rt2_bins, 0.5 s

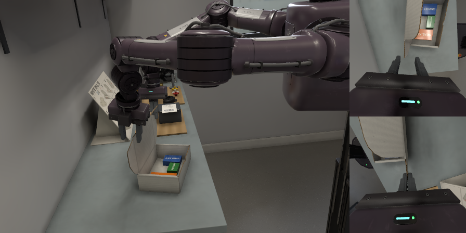R 615 -169 1037, -2 17 -99, 100 0 -2, 2. L 598 136 1096, 17 -24 -96, -98 0 -17, 40. Base. Camera 267 874 1476, 23 -90 -38, -97 -21 -8

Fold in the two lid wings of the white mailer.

0 128 127 128 128 128 128 255 143 129 115 139 167 131 163 128 128 128
